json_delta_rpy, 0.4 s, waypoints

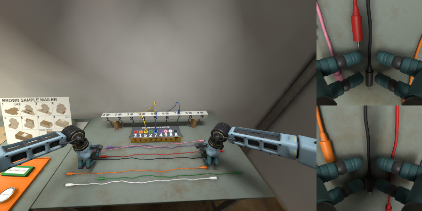R 442 -283 801, 0 5 -100, 100 -3 0, 16, tips 19 -16 109, 19 16 109, -19 16 109, -19 -17 109. L 452 348 800, 0 -4 -100, -100 1 0, 16, tips 19 16 109, 19 -16 109, -19 -16 109, -19 16 109. Base. Camera 141 -3 1394, 81 -3 -59, -3 -100 0

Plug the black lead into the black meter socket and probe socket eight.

{"right": {"position": {"x": -0.6, "y": -0.9, "z": -14.2}, "rotation": {"roll": 0.0, "pitch": -0.2, "yaw": 0.0}, "grip": 0.12, "thumb": {"thumb_x": 0.0, "thumb_y": 2.5, "thumb_z": 0.0}, "index": {"index_x": 0.0, "index_y": -2.5, "index_z": 0.0}, "middle": {"middle_x": 0.0, "middle_y": -2.3, "middle_z": -0.1}, "ring": {"ring_x": 0.0, "ring_y": 1.9, "ring_z": 0.2}}, "left": {"position": {"x": -1.1, "y": 0.1, "z": -13.7}, "rotation": {"roll": 0.0, "pitch": -0.2, "yaw": 0.0}, "grip": 0.13, "thumb": {"thumb_x": 0.0, "thumb_y": -2.6, "thumb_z": -0.1}, "index": {"index_x": 0.0, "index_y": 2.4, "index_z": 0.0}, "middle": {"middle_x": 0.0, "middle_y": 2.3, "middle_z": -0.1}, "ring": {"ring_x": 0.0, "ring_y": -2.5, "ring_z": -0.2}}, "base": {"forward": -0.2, "left": 0.0, "turn_left": 0.0}}
